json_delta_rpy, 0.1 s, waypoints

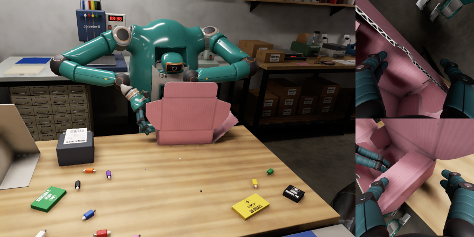R 422 -127 72, 50 57 -66, 68 -73 -11, 111, tips 0 -65 145, 12 63 147, -12 63 146. L 363 36 19, -1 2 -100, -62 78 2, 112, tips 0 64 145, 12 -64 146, -12 -66 146. Base. Camera 1390 -321 564, -87 26 -43, 26 96 5

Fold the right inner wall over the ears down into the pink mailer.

{"right": {"position": {"x": -1.0, "y": -4.3, "z": -0.6}, "rotation": {"roll": -3.1, "pitch": 1.7, "yaw": -4.3}, "grip": 0.87, "thumb": {"thumb_x": 0.0, "thumb_y": 2.1, "thumb_z": 0.6}, "index": {"index_x": 0.0, "index_y": -0.3, "index_z": -0.1}, "middle": {"middle_x": 0.0, "middle_y": 0.1, "middle_z": -0.1}}, "left": {"position": {"x": -1.9, "y": 1.1, "z": -6.9}, "rotation": {"roll": 1.9, "pitch": 1.4, "yaw": 0.9}, "grip": 0.86, "thumb": {"thumb_x": 0.0, "thumb_y": 0.5, "thumb_z": -0.3}, "index": {"index_x": 0.0, "index_y": 4.2, "index_z": 1.8}, "middle": {"middle_x": 0.0, "middle_y": 2.2, "middle_z": 0.6}}, "base": {"forward": -0.2, "left": 0.2, "turn_left": 0.0}}
